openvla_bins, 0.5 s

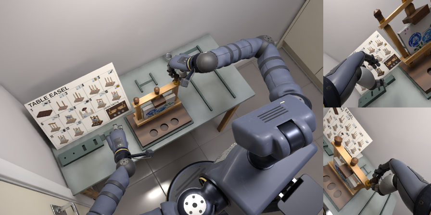R 61 -131 1188, -2 38 92, -79 -58 22, 18, tips 16 28 124, 24 60 126, 6 62 126, -10 43 56, -22 42 51. L -176 125 1245, -14 4 99, 31 95 1, 38, tips 15 -20 124, 23 -73 126, 6 -73 125, -10 -41 66, -22 -40 59. Base. Camera 1405, 1 -39 -92

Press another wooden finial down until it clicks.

127 131 134 124 130 127 7 128 128 128 128 128 128 128 128 128 128 128 128 128 128 128 128 128 128 128 128 128 103 128 128 128 128 128 128 128 128 128 128 128 128 128 128 128 128 128 128
